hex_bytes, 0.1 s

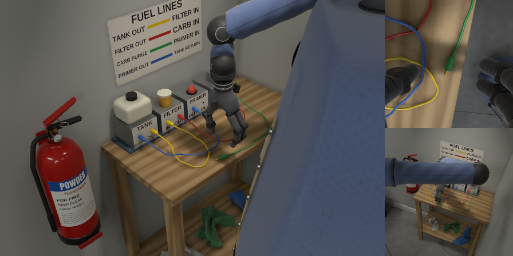R 75 823 1132, 2 100 0, 74 -1 -68, 79, tips 0 -51 177, 15 50 178, -15 50 178. Base. Camera 919, -2 57 82, 100 4 0

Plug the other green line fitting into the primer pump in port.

80080181B7FF7FF80E7DF80081D7F98007E57FA8007E57F9800800800
